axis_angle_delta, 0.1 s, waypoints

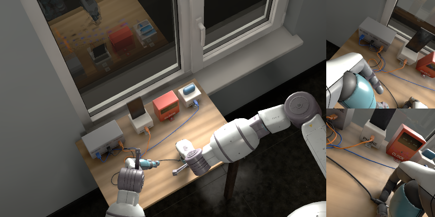R 756 52 -2, 0 1 -100, 97 -23 0, 0, tips 24 44 133, 27 70 134, 9 53 89. L 747 207 184, -1 -74 -67, -68 -48 55, 9, tips 21 -37 153, 24 -79 154, 9 -54 93. Base. Camera 81 417 1946, 43 -19 -88, -51 -86 -7

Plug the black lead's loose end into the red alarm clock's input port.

right position: 0.0 0.0 -0.1; rotation: 0.04 -0.05 1.00 0.5; gripper: 0.0; thumb: 0.0 0.2 -0.1; index: 0.0 -0.2 -0.1; middle: 0.0 0.0 -0.3
left position: 0.0 0.0 0.0; gripper: 0.9; thumb: 0.0 0.0 0.0; index: 0.0 0.0 0.0; middle: 0.0 0.0 0.0
base: 0.0 0.0 0.0
